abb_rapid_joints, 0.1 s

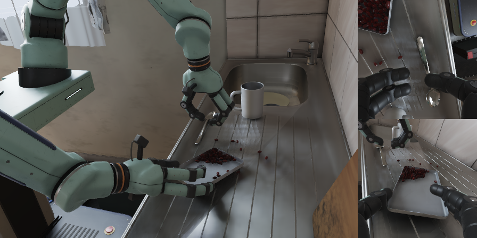R joints 28 57 15 113 95 40 -117, 667 -86 31, 51 74 -43, 85 -50 15, 86, tips 0 -60 177, 15 33 177, -15 65 177. L joints -34 57 -35 93 -7 42 -16, 665 141 46, 5 11 -99, -97 24 -2, 23, tips 0 24 159, 15 -22 160, -15 -22 160. Torso joints 542. Camera 865 -605 469, -32 82 -47, 94 31 -11
T_ROB_R: MoveAbsJ [28.4,57.3,15.2,113.0,95.2,39.6,-117.5], vmax, fine, tool0;
T_ROB_R: g_MoveTo 86.3;
T_ROB_R: Set_thumb [0.0,-59.6,176.7];
T_ROB_R: Set_index [15.2,33.0,176.7];
T_ROB_R: Set_middle [-15.2,65.5,177.1];
T_ROB_L: MoveAbsJ [-33.9,57.5,-35.1,93.2,-7.4,42.4,-15.7], vmax, fine, tool0;
T_ROB_L: g_MoveTo 23.3;
T_ROB_L: Set_thumb [0.0,23.9,158.8];
T_ROB_L: Set_index [15.2,-21.9,160.0];
T_ROB_L: Set_middle [-15.2,-22.0,160.2];
Set_torso [541.5];

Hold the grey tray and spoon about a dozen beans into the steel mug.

T_ROB_R: MoveAbsJ [28.3,57.2,15.2,113.1,95.3,39.6,-117.5], vmax, fine, tool0;
T_ROB_R: g_MoveTo 70.9;
T_ROB_R: Set_thumb [0.0,-38.3,175.7];
T_ROB_R: Set_index [15.2,33.1,176.7];
T_ROB_R: Set_middle [-15.2,28.8,175.0];
T_ROB_L: MoveAbsJ [-36.0,58.5,-38.1,94.8,-6.1,43.0,-9.8], vmax, fine, tool0;
T_ROB_L: g_MoveTo 23.6;
T_ROB_L: Set_thumb [0.0,23.1,158.6];
T_ROB_L: Set_index [15.2,-22.1,160.0];
T_ROB_L: Set_middle [-15.2,-22.3,160.2];
